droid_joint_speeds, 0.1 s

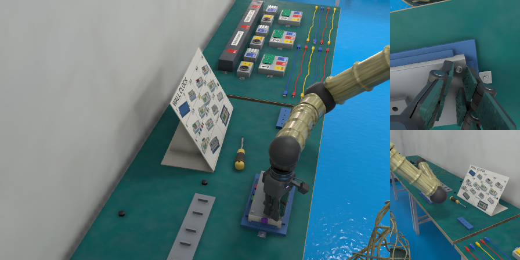R joints 41 20 107 115 -135 -105 111, 502 90 64, 2 -2 -100, 49 87 -1, 16. Torso joints 823. Base. Camera 480 1161 1105, 20 -79 -58, -97 -25 0

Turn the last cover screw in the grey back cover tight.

[0.40, 0.05, -0.41, -0.01, 0.29, 0.34, -1.78, 0.86, -0.007, 0.000, 0.000, 0.00]
